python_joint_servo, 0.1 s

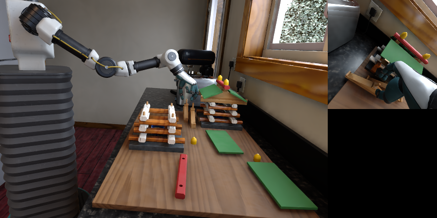R joints 50 11 54 -8 -71 24, 664 -388 118, 0 0 -100, 86 -51 0, 32, tips 15 23 124, 24 71 125, 7 71 125, -10 40 66, -21 39 59. Torso joints 460. Base. Camera 39 -1290 366, 46 84 -28, 88 -46 6
arm.servo_j([0.876, 0.198, 0.941, -0.132, -1.233, 0.428])
arm.gripper.move(0.032)
arm.move_thumb(0.015, 0.023, 0.124)
arm.move_index(0.024, 0.071, 0.125)
arm.move_middle(0.007, 0.071, 0.125)
arm.move_ring(-0.010, 0.040, 0.066)
arm.move_little(-0.021, 0.039, 0.059)
torso.move(0.460)
base.move(0.000, 0.000, 0.000)

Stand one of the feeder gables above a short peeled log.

arm.servo_j([0.861, 0.192, 0.883, -0.146, -1.163, 0.454])
arm.move_ring(-0.010, 0.041, 0.066)
